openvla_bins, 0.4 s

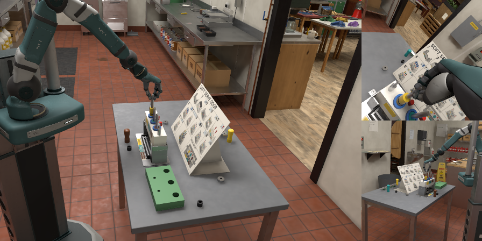R -135 -113 1441, -4 86 51, 88 -22 42, 3, tips 16 37 124, 22 56 126, 4 54 125. Base. Camera 1714, 7 -87 -49

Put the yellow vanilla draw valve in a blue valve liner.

127 135 132 128 128 128 0 128 128 128 128 128 128 128 128 128 128 128 128
